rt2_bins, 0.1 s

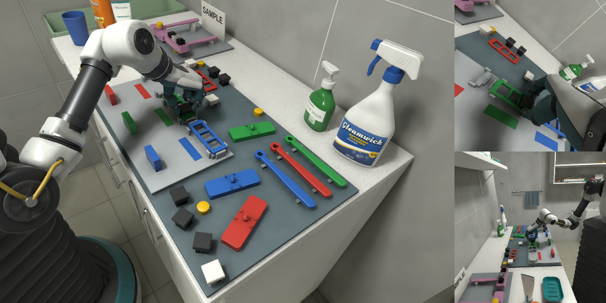R 424 -353 56, 1 0 -100, 89 -45 0, 24, tips 16 28 124, 24 67 125, 6 66 124, -10 43 56, -22 41 51. Base. Camera -45 -690 485, 64 29 -71, 45 -89 4

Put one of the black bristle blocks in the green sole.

0 128 128 128 128 128 128 183 128 126 128 128 130 128 128 130 128 128 128 128 128 128 128 128 128 128
